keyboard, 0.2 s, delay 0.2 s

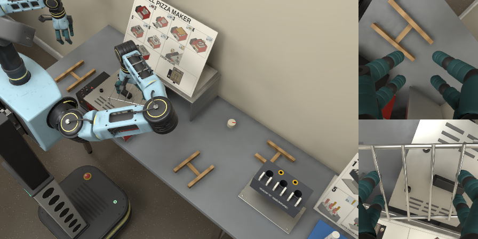R -177 1128 869, 1 100 0, -96 1 28, 94, tips 18 -54 132, 19 56 132, -19 56 132, -19 -54 132. L -507 1156 1194, 0 100 0, -4 0 100, 34, tips 19 25 131, 19 -25 131, -19 -25 131, -19 25 131. Base. Camera 2237, 0 84 54, 100 -1 0

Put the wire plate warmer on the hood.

R> a13 f5 w22 e7 x15 thumb 0 -3 1 index 0 3 0 middle 0 3 0 ring 0 -3 1
